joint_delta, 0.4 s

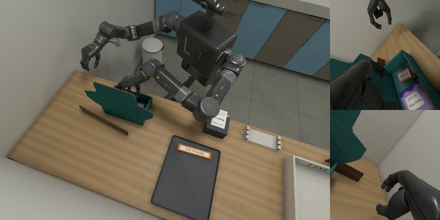R joints 44 49 -14 108 47 -69 16, 584 -320 1016, 42 8 -90, 89 15 43, 38, tips 15 20 124, 24 73 125, 6 74 125, -10 40 66, -22 39 60. L joints 93 19 -76 99 60 -73 24, 521 -49 1004, 25 12 -96, -60 80 -5, 72, tips 15 -3 124, 24 -90 125, 7 -90 125, -10 -41 64, -21 -39 58. Torso joints 247. Base. Camera 764 433 1772, -37 -32 -87, -74 67 7

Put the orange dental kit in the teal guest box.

R500501501499501500499501t500500500i500501500m500500500r500500500l500500500 L480663551713507380747499t500499500i500500500m500500500r500500502l501500501 B500500500
